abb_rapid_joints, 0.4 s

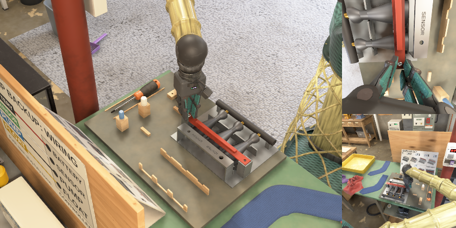R joints 121 73 51 119 93 77 -13, 612 -418 98, 0 0 -100, 83 -55 0, 17. Torso joints 613. Camera 1481 71 1108, -59 -37 -72, -54 84 1
MoveAbsJ [121.2,72.9,50.5,119.5,92.5,77.4,-13.1], vmax, fine, tool0;
g_MoveTo 17.2;
Set_torso [613.3];

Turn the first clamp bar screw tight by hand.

MoveAbsJ [120.2,72.5,51.5,118.4,92.6,77.5,-59.7], vmax, fine, tool0;
g_MoveTo 17.3;
Set_torso [612.3];
